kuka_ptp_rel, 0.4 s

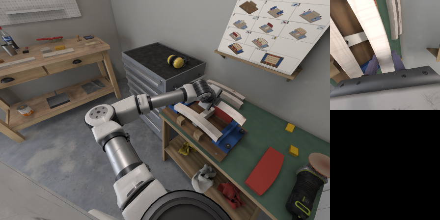R joints -65 89 87 117 112 50 59, 820 -25 213, 65 -35 -67, 59 -32 74, 37. Torso joints 668. Base. Head 22 45. Camera 246 30 662, 66 27 -71, 37 -93 0

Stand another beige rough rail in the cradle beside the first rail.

PTP_REL {A1 -18.37, A2 -10.89, A3 4.48, A4 12.00, A5 12.59, A6 -12.67, A7 3.23}
GRIP(0.0)
